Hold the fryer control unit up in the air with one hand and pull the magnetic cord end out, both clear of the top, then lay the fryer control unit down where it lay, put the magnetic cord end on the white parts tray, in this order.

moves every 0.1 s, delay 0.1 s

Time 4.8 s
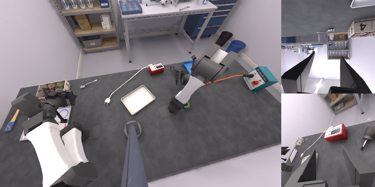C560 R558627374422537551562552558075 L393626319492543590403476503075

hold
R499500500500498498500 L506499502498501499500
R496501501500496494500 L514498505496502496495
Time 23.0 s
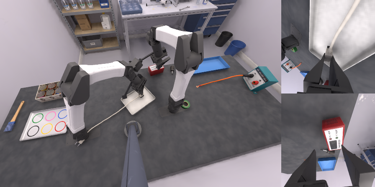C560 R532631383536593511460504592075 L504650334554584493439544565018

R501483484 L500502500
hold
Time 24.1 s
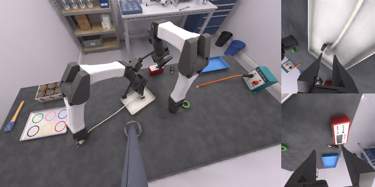C560 R533625378536593511460504592075 L504649335554584493438544565039

L483464494
L479460487499500500515
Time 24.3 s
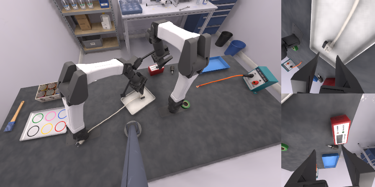C560 R533625378536593511460504592075 L501643335554584493439545565060

L477461484
L479467485
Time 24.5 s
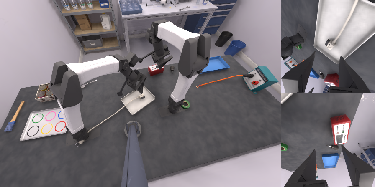C560 R533625378536593511460504592075 L497635332554584493438545565075

L487479491
L494491496
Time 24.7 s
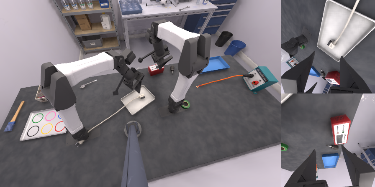C560 R533625378536593511460504592075 L493630330554584493438545565075

hold
hold
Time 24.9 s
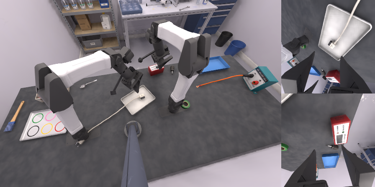C560 R532625378536593511460504592075 L493629329554584493438545565075

L500499499
hold
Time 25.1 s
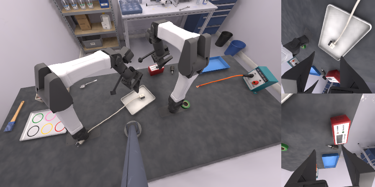C560 R533625378536593511460504592075 L493629329554584493438545565075

hold
hold
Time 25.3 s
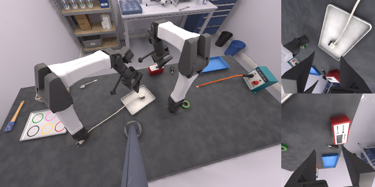C560 R533625378536593511460504592075 L493629329554584493438545565075

hold
hold
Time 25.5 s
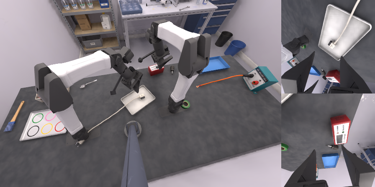C560 R533625378536593511460504592075 L493629329554584493438545565075

hold
hold
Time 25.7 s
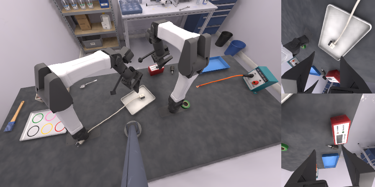C560 R533625378536593511460504592075 L493629329554584493438545565075

done
